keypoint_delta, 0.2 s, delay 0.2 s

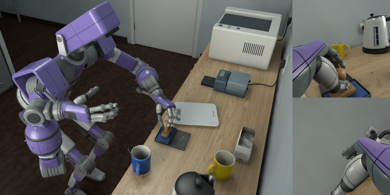R -138 545 694, 78 -8 62, 62 3 -78, 96, tips 15 -12 123, 21 106 124, 4 106 125, -13 107 122. L 85 852 888, 2 77 -64, -73 45 52, 30, tips 15 -25 124, 23 -68 125, 6 -72 125, -10 -42 56. Camera 928, 0 62 79, 100 0 0

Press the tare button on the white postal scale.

R500500500 L500496502489508508511494492t500507500i500491500m500495500r500502508
